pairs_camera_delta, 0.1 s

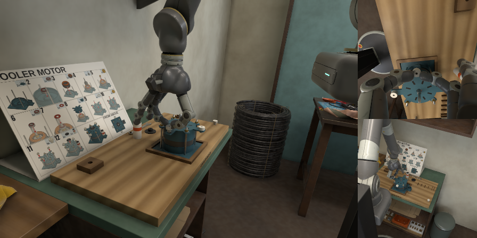R -29 19 684, -6 94 34, -83 -23 51, 11, tips 0 -20 158, 30 101 173, 0 14 160, -30 101 173. Camera 379, 6 -94 -34

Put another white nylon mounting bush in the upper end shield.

position x=-1 y=+8 z=+2 rotation rx=+0.0 ry=-0.1 rz=+0.1 grip=-11 thumb thumb_x=+0 thumb_y=+4 thumb_z=-1 index index_x=+0 index_y=+0 index_z=+0 middle middle_x=+0 middle_y=-5 middle_z=-2 ring ring_x=+0 ring_y=+0 ring_z=+0
